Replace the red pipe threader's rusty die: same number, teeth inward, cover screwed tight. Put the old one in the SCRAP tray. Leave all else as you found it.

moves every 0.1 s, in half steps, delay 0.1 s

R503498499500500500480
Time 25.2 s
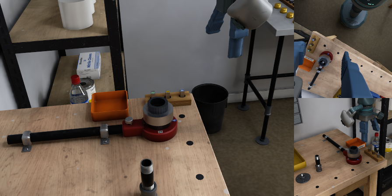C534 R547587422500600500533500406090e629475436

R493500503500514500500
R481506507500534500500
R464512513500560500500
R448516515500586500500
R442518518500600500500
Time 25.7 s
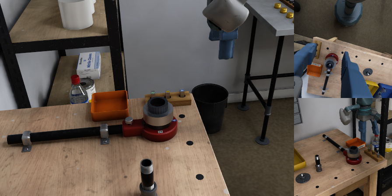C534 R542590424500600500501500400070e625477436

R440520522502604501500
R440520522502604501500
R438520521501604503500
R438518521501604503500
R439518519502606501500
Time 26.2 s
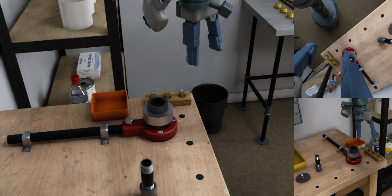C534 R524596429501600500418500443070e609484436

R439520519502606501500
R438520521502604501500
R438520521502604501500
R439520519502604501500
R447532517501592503500
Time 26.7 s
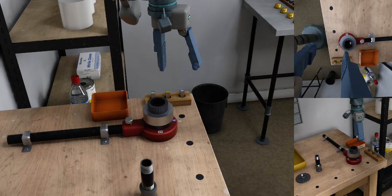C534 R507602435501600500407501537070e594493438

R459548513501574503500
R477552507502546501500
R490544501502518501500
R501526498
R506510499
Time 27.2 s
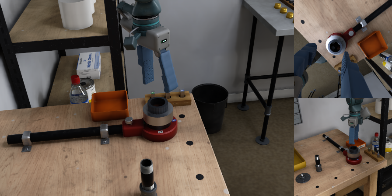C534 R499614437501600500434501575070e583503439

hold
hold
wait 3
R504494498
hold
hold
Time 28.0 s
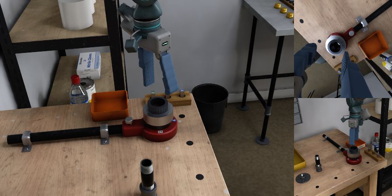C534 R499614437500600500434500575070e583503439

hold
R504496498
hold
hold
R503498499
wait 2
R499518497500500500495
R499538494
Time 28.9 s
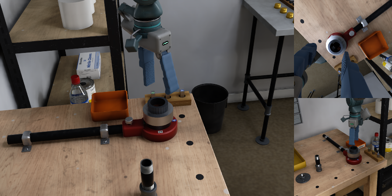C534 R499614437500600500434500575070e583503439

R497552493
R499550494
R503540495
R507528493
R508512495
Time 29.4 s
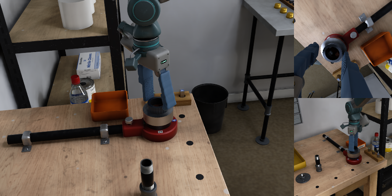C534 R498627436501600500433501575065e578509439

hold
hold
hold
R501496498500500500460
R501498498500500500460
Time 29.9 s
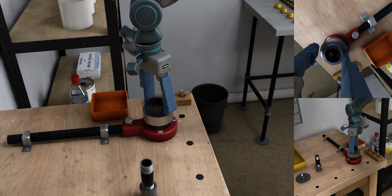C534 R499628436500600500434500575065e578509438

R503498499500500500460
hold
R503496499501500503460
R503496499500500500490
R503496499500500500490
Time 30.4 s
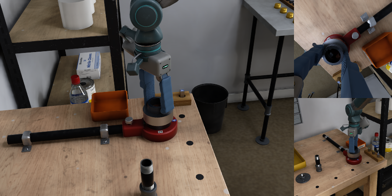C534 R499629435500600500434500575053e578509438

R503496499500500500490
hold
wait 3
R499496494500472500500
R495496490500442500500
R494496482500412500500
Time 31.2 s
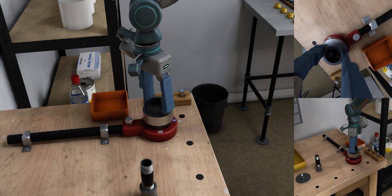C534 R498629435500600500424500565053e577509438

R494496475499392502500
R499496471497384501500
R505496473498382499500
R512496472498380499500
R516496474498380499500
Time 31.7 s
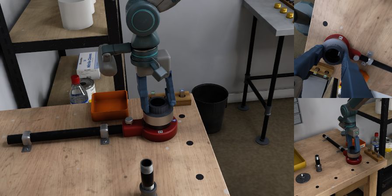C534 R497628428500600501405500469053e577510435

R522496479498382499500
R527496483498382499500
R531496488498382499500
R532496494498382499500
R532496501499382497500
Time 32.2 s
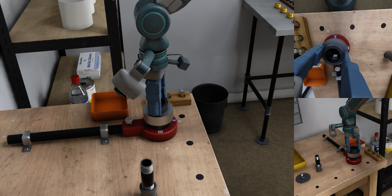C534 R502628424499600500487500401053e579507432

R532496505501382498500
R528498512501382498500
R525498517501382498500
R521498522501382498500
R516498524501382498500
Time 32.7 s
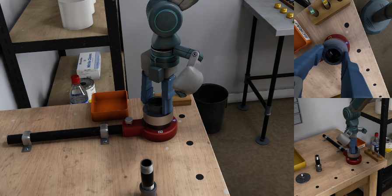C534 R509628427499600500583500445053e583503434

R509498527501382498500
R504498528501382498500
R498498527503382499500
R493498526502384501500
R490498520502402501500
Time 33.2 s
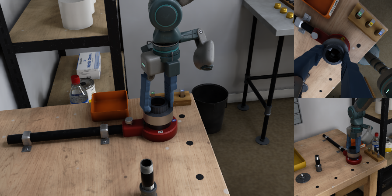C534 R509628433500600499587500550053e584502437

R491498515502428501512
R495498509502462501500
R500498504502488501500
hold
R504496498502506501500
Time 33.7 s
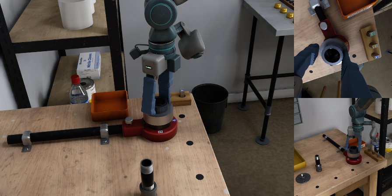C534 R507628436500600500556500583065e582504439

R509496496502528501500
R516496493500556500500
R519496484500586500500
R517498475500608500500
R512498470500618500500
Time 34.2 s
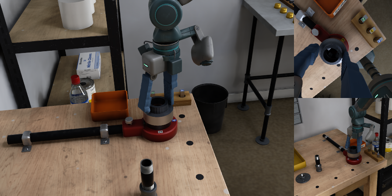C534 R510628434500600500589500546065e584502438

R507498469500620500500
R501496468500620500500
R493496470500620500500
R486498473500620500500
R481498477500618500500
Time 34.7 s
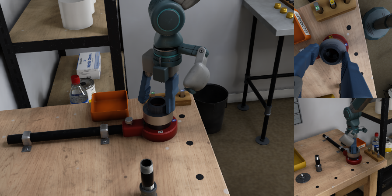C534 R510628426500600500580500440065e584502434

R475498483500618500500
R471496489502620501500
R472498497502620501500
R473498502501620503500
R473498509499620502500
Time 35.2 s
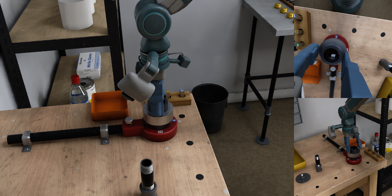C534 R502628423501600501482501402065e580507432

R476496516499618502500
R479496522502618501500
R486498527502620501500
R492498528502620501500
R498496529502620501500
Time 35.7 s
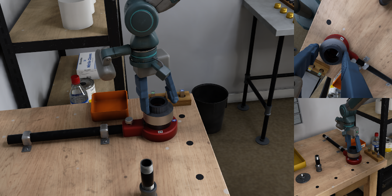C534 R496628428501600500404501473065e576511434

R506496529502618501500
R512498526502614501500
R516496519500596500500
R519498511500574500460
R514498504502540501460
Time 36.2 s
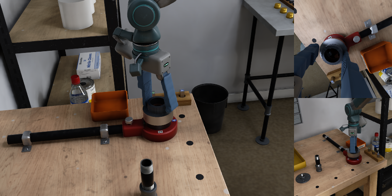C534 R498628435500600499425501567065e577510438

R508498498502512501460
R502496497
R502496497498500499460
R502496497498500499490
R502496497500500500490
R502496497500500500490
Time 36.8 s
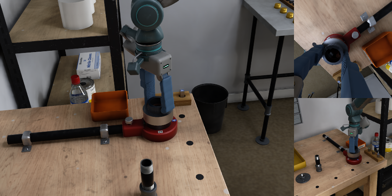C534 R499628436500600500434500575053e578509438

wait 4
R498496492498472499500
R494496487498442499500
R492496479498412499500
R493496472498392499500
R498496468498382499500
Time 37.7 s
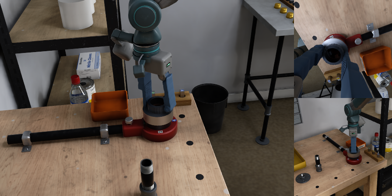C534 R497628434500600500410500544053e577510437

R505496468498380499500
R512496470498380499500
R518496471498380499500
R524496477499380497500
R529496480499380497500
